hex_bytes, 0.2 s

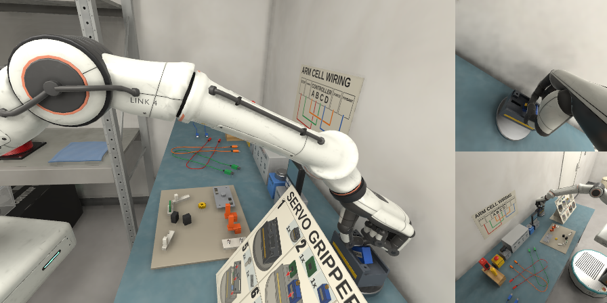R 337 432 384, 6 100 -4, 100 -5 3, 0, tips 26 59 152, 27 74 155, 9 64 89, -15 61 79, -32 59 72. Base. Camera 518, 2 44 90, 100 -4 0

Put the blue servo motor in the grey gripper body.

802804805800800800FFF800800800800800800800800800800800800800800800800800800
